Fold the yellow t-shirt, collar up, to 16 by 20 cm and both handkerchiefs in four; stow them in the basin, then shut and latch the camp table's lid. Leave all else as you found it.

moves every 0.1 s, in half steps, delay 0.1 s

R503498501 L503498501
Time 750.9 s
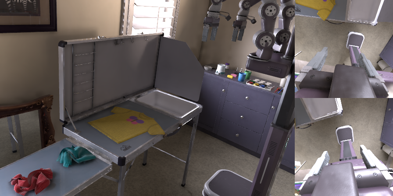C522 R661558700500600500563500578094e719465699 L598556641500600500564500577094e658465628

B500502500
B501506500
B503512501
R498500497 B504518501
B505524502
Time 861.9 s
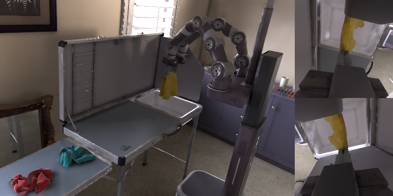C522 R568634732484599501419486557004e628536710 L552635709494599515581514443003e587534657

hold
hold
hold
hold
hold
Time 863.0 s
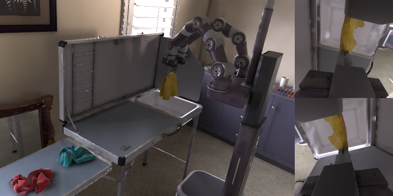C522 R568636732484599501419486557004e628539710 L552638709494599515581514443003e587536657

R502548499e497548502 L502548499e497548502
R502552499e494550502 L502552499e496550505
R502544499e498544501 L501544497e498544501
R501540497e498542501 L501540497e498542501
R501536497e498540501 L503536498e500540500
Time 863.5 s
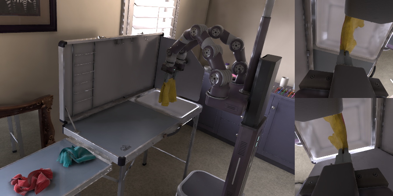C522 R568650732484599501419486557004e628551710 L552651709494599515581514443003e587548658

R502536499e498542501 L502536499e500542500
R502532499e502540499 L502532499e501540497
R502518499e503528498 L502518499e502528496
hold
hold
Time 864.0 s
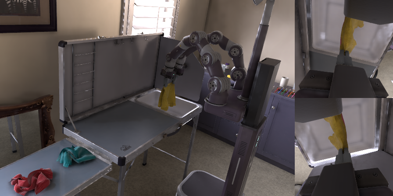C522 R568656732484599501419486557004e629559710 L552658710494599515581514443003e587556657

hold
hold
hold
hold
hold
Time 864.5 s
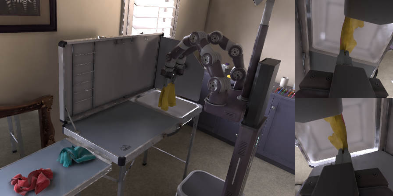C522 R568656732484599501419486557004e628559710 L552658710494599515581514443003e587556657

hold
hold
hold
hold
hold
hold
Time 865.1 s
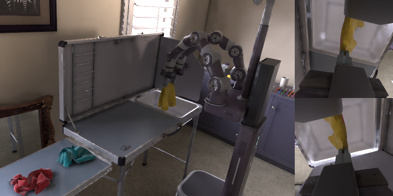C522 R568656732484599501419486557004e628559710 L552658709494599515581514443003e587556657

hold
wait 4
R491498504501500502500 L491498504501500502500
R480500509504500502500 L477500509502500503500
R470504516506500505500 L466502514506500505500
R460504520507502507500 L459504518507502507500
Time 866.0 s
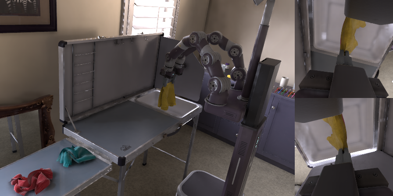C522 R565657734483599503419485557004e626561711 L549658711492598516581515443003e585558658

R459506521507502507500 L456506521506502508500
R459506521507500507500 L458508519506500508500
R461508522507500507500 L459508521508500509500
R463510521508500509500 L461510522508500509500
R463510523508500509500 L463512523507500507500
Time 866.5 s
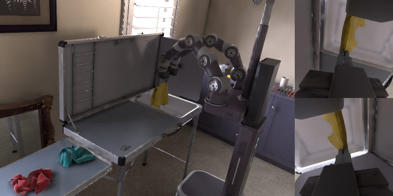C522 R553659740478597509421477556004e620567713 L537661717486597522579524444003e580564661

R464512525507502507500 L461512524506500508500
R460516527506502508500 L459516526507500510500
R459520528507500510500 L459520528507500510500
R459524528507500510500 L457522529507500510500
R462526529507500510500 L460524527506500508500
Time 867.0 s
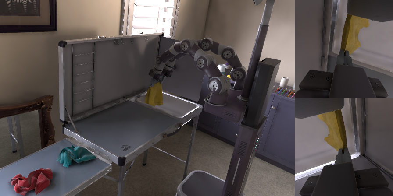C522 R542664747471595514423468555004e614576716 L526666725480594527577532446003e575574665

R467528525507500510500 L467528523506500508500
R474528518506500508500 L474530518507500510500
R485530510505500507500 L484530509
R498532501 L496530501
R512534492500500500500 L510534493500500500500
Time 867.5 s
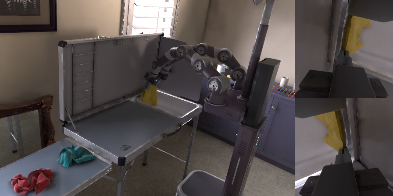C522 R535672753466592518425461553004e610585718 L519674730475592531575539447003e571583668

R521538485498500497500 L521540485499500498500
R526538482498500497500 L528540481498500497500
R531540478497500495500 L530538480497500495500
R531538478497500495500 L531538478495500493500
R531536478497500495500 L531536481495502493500
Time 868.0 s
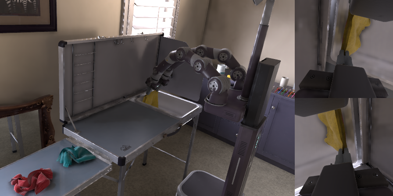C522 R541683749468593516424465554004e610588718 L525685726477593529577535446003e571585669

R530534480497500495500 L531536481497502495500
R530532480495500493500 L531534478497500495500
R531532478495500493500 L531532478497500495500
R533530477495500493500 L531532478495500493500
R535532476495500493500 L533532477495500493500
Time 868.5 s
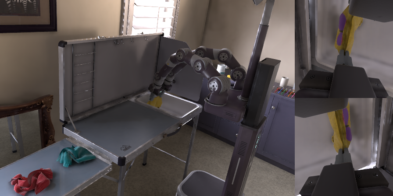C522 R549693743474596513422471555004e610590717 L532695720482595526578529445003e572588670

R532530476497500495500 L533530477495500493500
R533528477497500495500 L533528477495500493500
R535528476495500496500 L533528477497500495500
R535526476494500495500 L535528476497500495500
R536526475495500493500 L535528476495500493500
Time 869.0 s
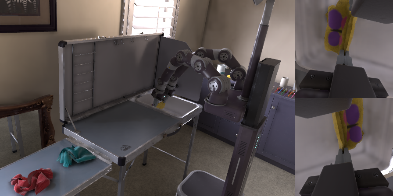C522 R557702737478597509421477556004e610592716 L541704714487597522580523444003e573590670

R535526476495500493500 L536526478495500493500
R536526475495500493500 L537526477495500493500
R536526475497500495500 L536524475497500495500
R535522476497500495500 L535522476497500495500
R531518478497500495500 L530518480497500495500
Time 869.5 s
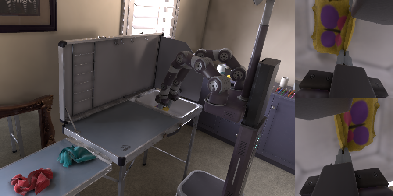C522 R566709731483598505419483557004e610594715 L550711708492598518581517443003e574593671

R520512484498500497500 L521512485498500497500
R513508491 L513506491
R507502495
hold
hold
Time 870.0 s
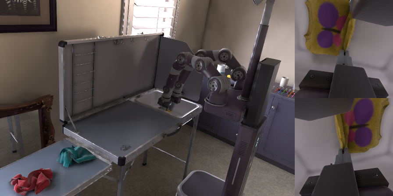C522 R570712728485599504419486557004e610595714 L554714705494598516581514443003e575593672

hold
hold
hold
L503498501
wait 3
R505500497 L503500498
R508502494 L505502494
R510502493 L510506490
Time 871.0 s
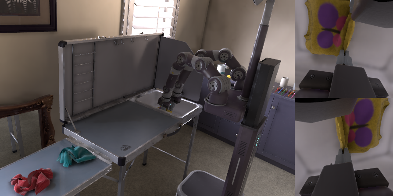C522 R571712728485599504419486557004e610595714 L554714705494598516581514443003e575594672

R512504492 L514506488
R513506491 L515506490
R515506490 L513506491497500499500
R512504492499500498500 L510506490
R508502494 L509504492
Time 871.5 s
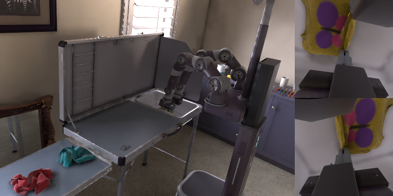C522 R574714725485599504419486557004e611595713 L557716703494599516581514443003e576594672

hold
hold
hold
hold
R502498499500502500517 L502500499500500500518
hold
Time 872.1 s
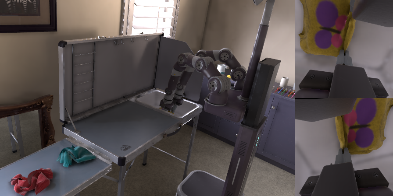C522 R574715725486599503419487557016e611595713 L558717702494599515581514443009e576595672

hold
hold
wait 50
R506484498 L504482495
R509466496500498500500 L509466492499502498500
R510452493499498498500 L510450490
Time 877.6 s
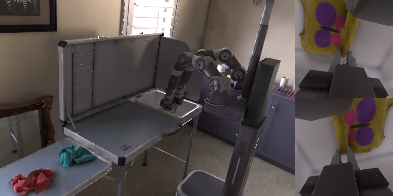C522 R575711725486599503419487557021e612592713 L559713702495599515581513443021e577591671

R510444493498500497500 L512442489498500497500
R508442497499500496500 L506438491496498498500
R504442499499500496503 L500438493496500498503
R500444500499500496500 L496440491496500498500
R497446502499500496500 L494440487496500498500
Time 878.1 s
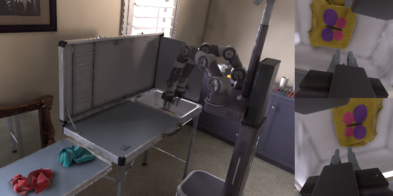C522 R577696724489599503419489557024e616579711 L559697699497599513581510442024e579577667

R496446505501500494500 L489438484498500497500
R495448506501500494500 L486440480498500497500
R491450508 L482440478496500498500
R488452511499500496503 L480442478496500498503
R486452512501502494500 L475440474
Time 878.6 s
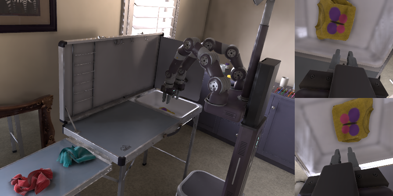C522 R575682726493600503418492557027e619571710 L555681695499599511581507442027e580565659

R482454512 L472444473497500499500
R484464511501500497500 L474454477497500499500
R488474511 L480466482
R495486506 L489480491499500498500
hold
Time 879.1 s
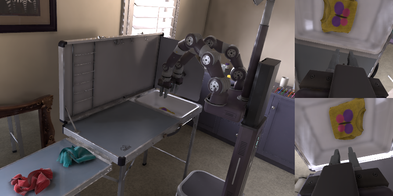C522 R571674729495600503418494557027e620568711 L549671690500600509581506442027e580559652

hold
hold
R497502495499508498504 L496492491500496500503
R493504493499516498508 L489486481499492498506
R487508492499526498500 L484480470499488498500
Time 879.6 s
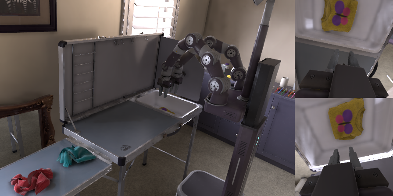C522 R570674729496600503422495562035e619569710 L548669688500600509583505444033e579558651

R484512491499532498505 L482476464499486498503
R484514491500534500500 L481474462499486498500
R486516490498534501505 L483476461499486498503
R486518490497534499500 L484476460497484499500
R485516493499534498504 L486476461497484499503
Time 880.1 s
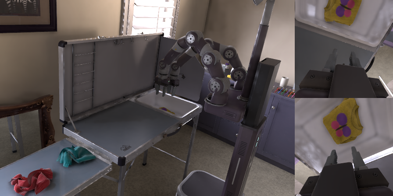C522 R565679726498600502445497583045e614574710 L542663678500600508590503456039e579554644

R485518493499534498500 L486478461498484497500
R485520493497532499505 L488480462498486497503
R487522495497532499500 L488480462499486498500
R488522496498534501503 L490478461499484498503
R488522496498534501500 L490480461497484499500
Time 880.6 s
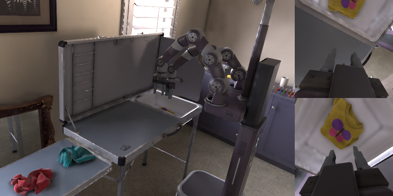C522 R561685725500600501475499597057e610581710 L538658667501600508595501470048e579550637

R488522496500534500500 L491482462497484499500
R489524495500534500500 L493482461496482498500
R488526496500534500500 L494484460494482499503
R489528498501532502500 L497484461496482501500
R489532498501534502503 L499482460496480501500
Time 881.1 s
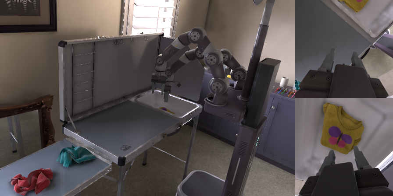C522 R557692724501600500507499600057e606589710 L535653657501600505599500486051e580548631

R489532498499534503500 L502484460496480501500
R490534500499534503500 L502486460496482501503
R491536501500534500500 L503486459496482501500
R490538500500532500500 L505486458496482501500
R490538500501532502500 L508486458497480499500
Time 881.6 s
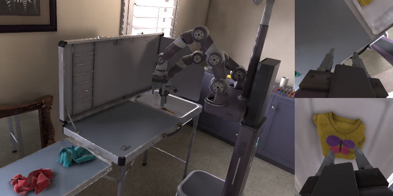C522 R553702724501600500538500592060e603599711 L535650645500600502600500504054e583545626

R490538500501534502500 L509486460497480499500
R491532501501528502503 L509490467496486501500
R494524502501520502500 L506492474496490501503
R498512501499510503500 L505494487497494499500
hold
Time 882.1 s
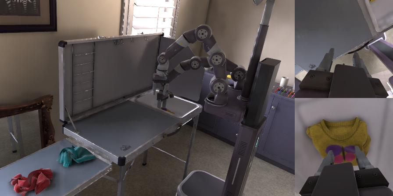C522 R551710724501600500558499582063e601608711 L536647637500600500599500517057e586543622

R503498501 L503498501500500500500
R503498501500500500500
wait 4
R503498501
hold
L506498501
R503498501
L503498501
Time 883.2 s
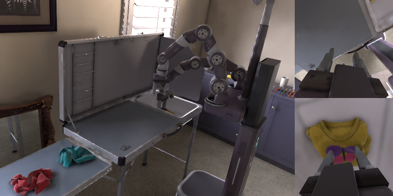C522 R551710724500600500558500582063e601607711 L537647637500600500599500517057e586543622

hold
R503500501
R503504501
R503508501
R503508501
R502508499
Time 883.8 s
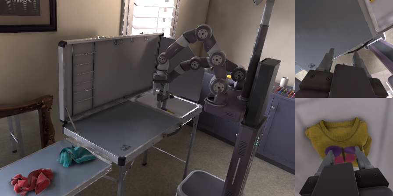C522 R551712724500600500558500582063e601609711 L536647637500600500599500517057e586543622

R502510499
R503510501
R501508502
R501508502500500500497
R502510499500500500496
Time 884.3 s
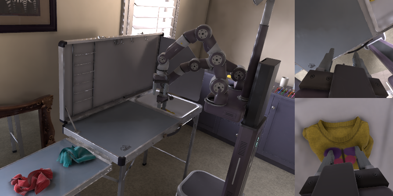C522 R551715724500600500558500582063e601612711 L536647637500600500599500517057e586543622

R502510499
R503510501500500500503
R503510501
R503510501
R503510501
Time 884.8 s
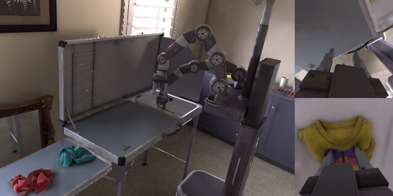C522 R551718724501600500558499582062e601615711 L536647637500600500599500517057e586543622

R503510501
R502510499
R502510499
R503498501
hold
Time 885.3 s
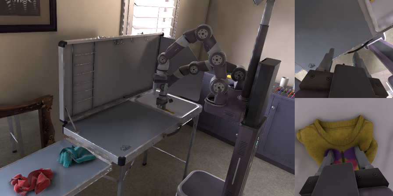C522 R551720724501600500558499582062e601616711 L537647637500600500599500517057e586543622

hold
hold
hold
hold
R506482501501508502500
R508462504501516502494
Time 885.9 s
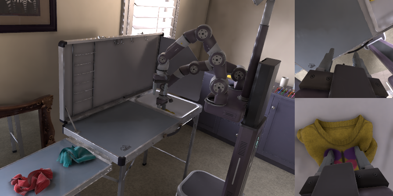C522 R551719724501600500558499581062e601615711 L536648637500600500599500517057e586543622

R507446507498526501500
R508442509498532501496
R511452512500534500500
R511470512500534500500
R512482511500534500500
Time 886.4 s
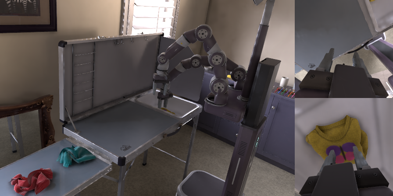C522 R553707727499600500578500563054e603602712 L537647637500600500599500517057e586543622

R513488513503534501497
R516490516503534501500
R516490516503534501497
R516490516503534501500
R517492515503534501500
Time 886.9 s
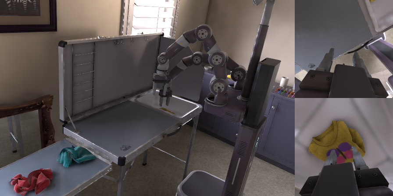C522 R557704731499600503594500535048e605598714 L536647637500600500599500517057e586543622

R519494516501534502500
R517496518501534502496
R517496518503534501500
R519496516502534499500
R517498515502532499500
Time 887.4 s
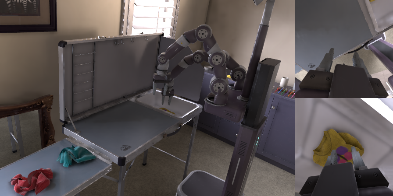C522 R561703735499600504600500502044e607596716 L536647638500600500599500517057e586543622

R517500515503532501495
R519502516504534499500
R517506518504534499500
R519512516503534498500
R519516516503534498496
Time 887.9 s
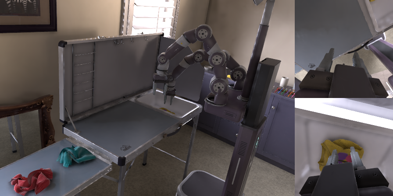C522 R565704740502600507596500471039e608597719 L537647637500600500599500517057e586543622

R519520516503534501500
R519522516503532501500
R516518513503526498500
R511512509502520499500
hold
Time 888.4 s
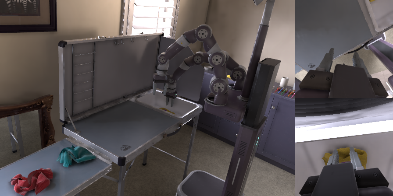C522 R569710744506600508583500445035e608601721 L537647638500600500599500517057e586543622

hold
R503498501
hold
R503500501
R503508501
R504516502
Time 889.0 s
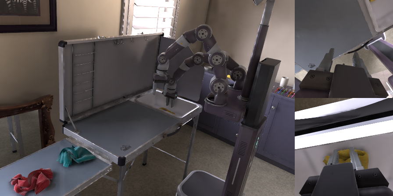C522 R570711744506600508582500443035e608602721 L537647638500600500599500517057e586543622

R503524505
R505530507
R506528505
R505522504
hold
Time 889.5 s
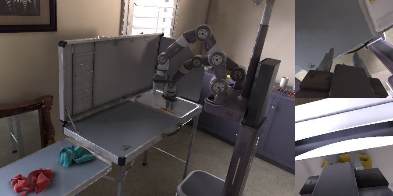C522 R571718746506600508582500443035e608608723 L536647638500600500599500517057e586543622

hold
R502498499
hold
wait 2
R500500500
R500502500
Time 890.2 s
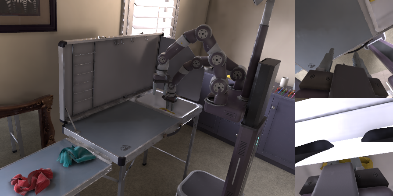C522 R571719746506600508582500443035e608609723 L536647638500600500599500517057e586543622

R503506501
R503508501
R502510499
R500508500
R503508501
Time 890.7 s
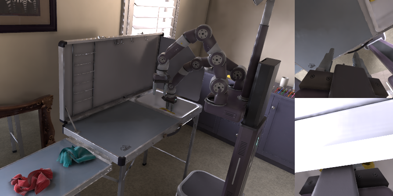C522 R571721746506600508582500443035e607611723 L537647638500600500599500517057e586543622

R503510501
R502510499
R502498499
hold
hold
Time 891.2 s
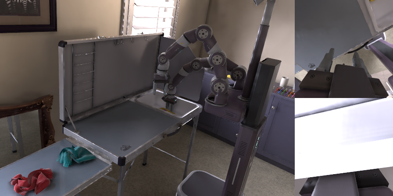C522 R571722746506600508582500443035e607612723 L537648638500600500599500517057e586543623

hold
hold
hold
R501496497
R497496492
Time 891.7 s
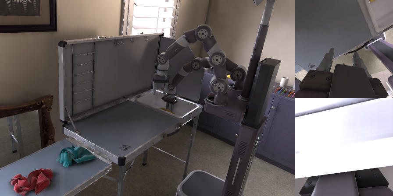C522 R571722746506600508582500443035e607612722 L537647638500600500599500517057e586543622

R495496489498502501500
R491498487497502502500
R490498485498500504497
R491498484498500504500
R490498482495500503500
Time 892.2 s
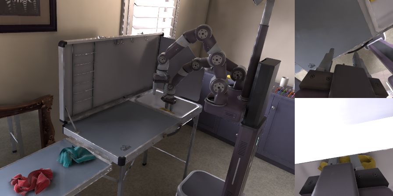C522 R568722742504600506582501442032e607611721 L536647638500600500599500517057e586543622

R489498481
R489498484497500502500
R492498488
R498500494498500501503
R501498497498500501503
